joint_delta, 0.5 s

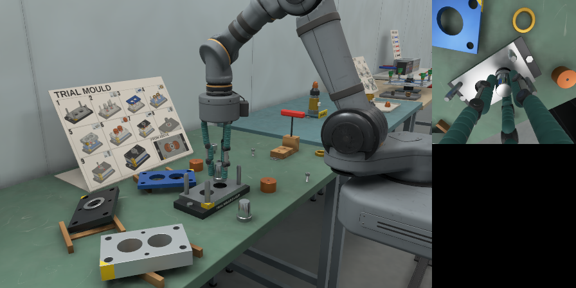R joints -56 52 18 112 -16 60 158, 470 151 73, 0 0 -100, 18 -98 0, 29. Torso joints 698. Base. Camera -61 819 411, 60 -74 -30, -78 -63 -1

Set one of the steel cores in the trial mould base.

R497510525517519454504494
